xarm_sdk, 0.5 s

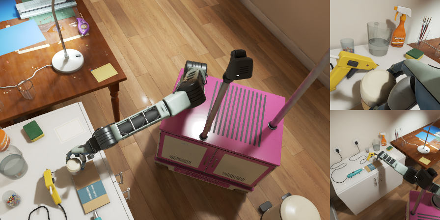R 634 710 91, 6 53 -84, 99 -12 0, 55, tips 13 6 105, 20 74 106, 5 72 105, -9 36 47, -18 35 43. Camera 209 1075 1296, 9 -54 -84, -95 -29 8
arm.set_servo_cartesian([633.6, 709.6, 91.4, 180.0, -32.5, 83.3])
arm.set_gripper_position(576)
arm.move_thumb(12.6, 6.0, 104.7)
arm.move_index(20.1, 74.2, 105.6)
arm.move_middle(5.1, 72.1, 105.3)
arm.move_ring(-8.9, 36.0, 46.9)
arm.move_little(-18.5, 35.2, 43.1)

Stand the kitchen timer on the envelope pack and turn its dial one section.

arm.set_servo_cartesian([566.5, 745.0, 66.5, 180.0, -32.4, 84.5])
arm.set_gripper_position(421)
arm.move_thumb(13.7, 29.7, 101.7)
arm.move_index(19.1, 62.8, 105.5)
arm.move_middle(5.1, 59.7, 103.3)
arm.move_ring(-9.1, 36.2, 46.6)
arm.move_little(-18.1, 35.2, 43.1)
